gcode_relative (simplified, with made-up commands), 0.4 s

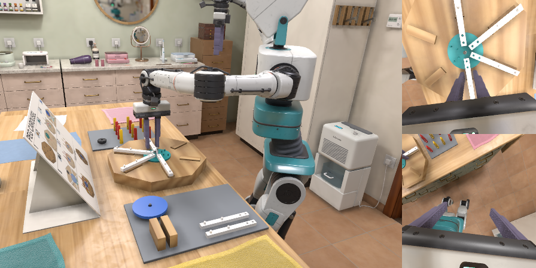R 329 -174 1250, 0 0 -100, 0 -100 0, 128. L 510 266 939, 0 0 -100, 84 55 0, 26. Base. Camera 158 1313 1442, 14 -91 -38, -98 -17 5

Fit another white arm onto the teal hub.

T2 G91 G1 X-0.3 Y0.1 Z8.6 A0.0 B0.0 C0.0 S26.8
